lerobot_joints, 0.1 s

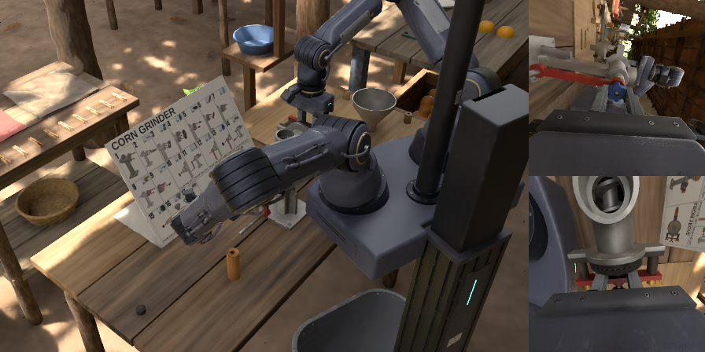R joints -20 60 54 104 122 -71 -9, 277 126 1019, 0 1 -100, 94 35 0, 30. L joints 118 52 51 113 11 84 -46, 204 323 1015, 34 -94 0, 10 3 99, 30. Torso joints 597. Base. Camera -682 829 1856, 66 -39 -64, -52 -86 -1
{"right_j1.pos": -19.7, "right_j2.pos": 59.8, "right_j3.pos": 53.8, "right_j4.pos": 104.0, "right_j5.pos": 122.5, "right_j6.pos": -71.1, "right_j7.pos": -8.9, "right_grip.pos": 27, "left_j1.pos": 117.6, "left_j2.pos": 52.0, "left_j3.pos": 50.7, "left_j4.pos": 112.8, "left_j5.pos": 10.6, "left_j6.pos": 84.0, "left_j7.pos": -46.1, "left_grip.pos": 28, "t1.pos": 597.4, "forward.pos": 0.0, "left.pos": 0.0, "turn_left.pos": 0.0}

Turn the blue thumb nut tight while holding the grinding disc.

{"right_j1.pos": -19.6, "right_j2.pos": 59.7, "right_j3.pos": 53.8, "right_j4.pos": 104.0, "right_j5.pos": 122.6, "right_j6.pos": -71.2, "right_j7.pos": -8.9, "right_grip.pos": 0, "left_j1.pos": 117.7, "left_j2.pos": 52.3, "left_j3.pos": 50.6, "left_j4.pos": 113.0, "left_j5.pos": 10.8, "left_j6.pos": 83.8, "left_j7.pos": -46.3, "left_grip.pos": 38, "t1.pos": 597.5, "forward.pos": 0.0, "left.pos": 0.1, "turn_left.pos": 0.0}
